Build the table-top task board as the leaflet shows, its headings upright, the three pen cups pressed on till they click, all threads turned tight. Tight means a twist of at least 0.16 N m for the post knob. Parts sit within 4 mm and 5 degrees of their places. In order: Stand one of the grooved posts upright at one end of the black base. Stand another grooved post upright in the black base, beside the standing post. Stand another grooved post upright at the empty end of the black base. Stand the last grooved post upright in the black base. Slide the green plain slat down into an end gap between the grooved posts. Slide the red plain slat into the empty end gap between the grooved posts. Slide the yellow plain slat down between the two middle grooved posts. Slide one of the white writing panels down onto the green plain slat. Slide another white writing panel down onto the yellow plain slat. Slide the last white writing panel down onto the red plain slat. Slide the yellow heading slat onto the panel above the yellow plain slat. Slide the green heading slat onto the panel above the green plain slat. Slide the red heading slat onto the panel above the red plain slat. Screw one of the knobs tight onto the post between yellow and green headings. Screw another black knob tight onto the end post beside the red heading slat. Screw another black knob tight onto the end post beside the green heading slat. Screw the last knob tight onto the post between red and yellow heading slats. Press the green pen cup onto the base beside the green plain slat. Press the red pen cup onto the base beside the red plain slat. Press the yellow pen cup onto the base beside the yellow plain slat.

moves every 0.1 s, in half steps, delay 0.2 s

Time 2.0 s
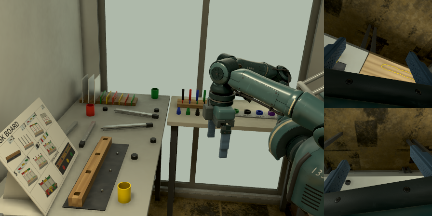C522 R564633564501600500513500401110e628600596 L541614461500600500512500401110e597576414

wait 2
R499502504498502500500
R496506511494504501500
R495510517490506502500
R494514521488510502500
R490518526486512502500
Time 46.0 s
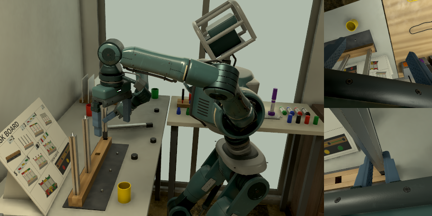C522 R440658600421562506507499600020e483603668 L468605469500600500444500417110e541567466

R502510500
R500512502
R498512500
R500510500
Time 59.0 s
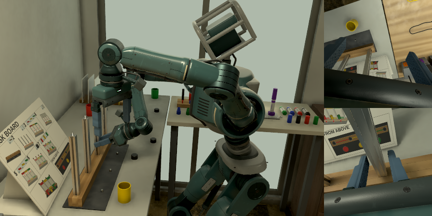C522 R437669565410542507507499600036e474608626 L468605469500600500444500417110e541566466

R518490499
R536482498e504480485
R541480503e506466479
R535480514502500500500e504472497
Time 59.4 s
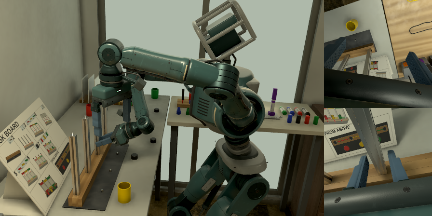C522 R440668565410542507507499600036e474608626 L468605469500600500444500417110e541566466

R528484546505498495500e500474535
R520488582510496490500e501468567
R516494607519490482500e507458600
R516502619528484475497e519454621
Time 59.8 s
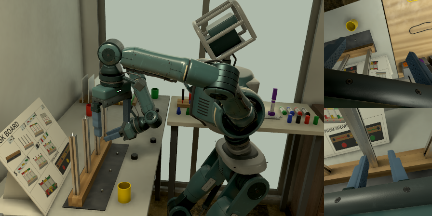C522 R447664572411544507506496600036e474601627 L468605468500600500444500417110e541566466

R517506623533478468500e535450634
R517510623535476466500e552454635
R517510621533474466500e569464640
R516510617530470464500e587494649
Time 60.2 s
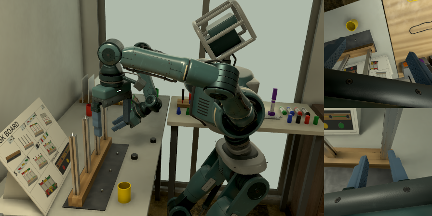C522 R451664598420560506489476596036e479591652 L468605469500600500444500417110e541566466

R515510619530468464500e603516649
R513510624528466465497e616528630
R513508613523466468500e618546609
R512508605521466470500e613576592
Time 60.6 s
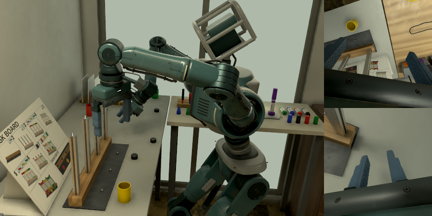C522 R455666625438578506459462583030e498589684 L468605469500600500444500417110e541566466

R510508604519466470500e604604571
R510508606517464471500e591602547
R513508611517460469497e578576527
R512506616515458467500e558548516
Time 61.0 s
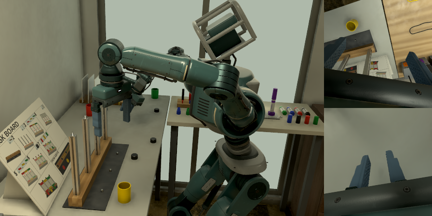C522 R458667648457590503431465564030e524605705 L468605469500600500444500417110e541566466

R511504624513456467500e540524509
R512504626511454468500e523510504
R509500624509456468497e506502501
R505496625505462473500e496500499
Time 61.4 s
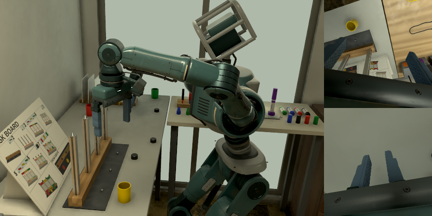C522 R461669674479598501408480535027e538617709 L468605469500600500444500417110e542566466

R503496625504470479500
R501494626504480487500
R497492624503490493500
R493492625
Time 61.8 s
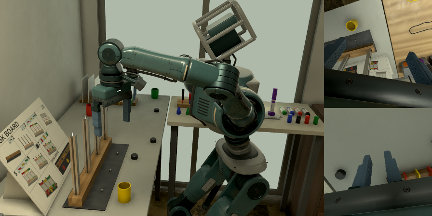C522 R463668701497600500401498510024e539618709 L468605469500600500444500417110e541566466

R491494621
R490500605
R490510581
R492526546
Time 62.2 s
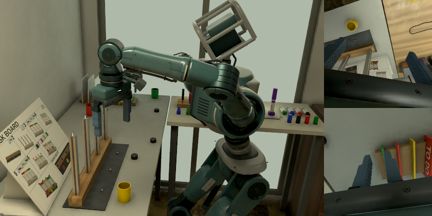C522 R462667728499600499400499507024e536615709 L468605469500600500444500417110e541566466

R493532519
R495520507
hold
hold
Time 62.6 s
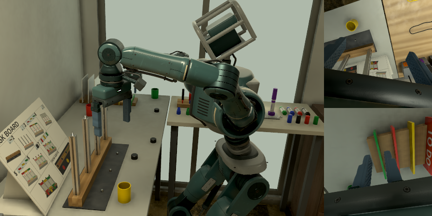C522 R461672737499600500400499507024e531613708 L468605469500600500444500417110e541566466

R501516516
R502534534500500498496
R502542536
R500542526502500500495
